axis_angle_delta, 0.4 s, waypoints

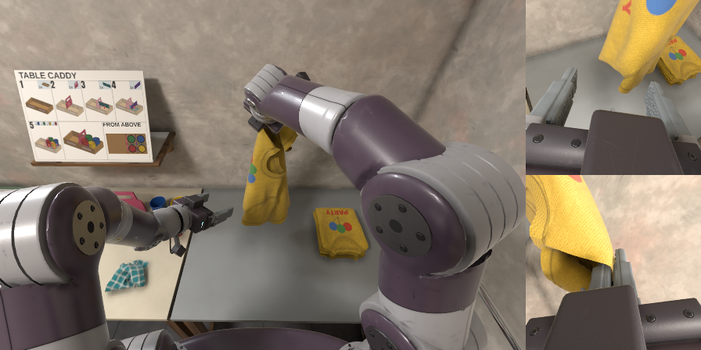R 550 -6 1355, 74 1 -67, 44 76 49, 7. L 444 136 1141, 71 -48 -51, -56 -83 -1, 83. Base. Camera 24 1 1668, 72 0 -69, 0 -100 0

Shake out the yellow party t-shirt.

right position: -0.4 -0.1 -0.6; rotation: 0.72 0.18 -0.67 8.6; gripper: 0.5
left position: -0.7 0.1 -0.8; rotation: -0.06 1.00 0.00 0.6
base: 0.0 0.0 0.0
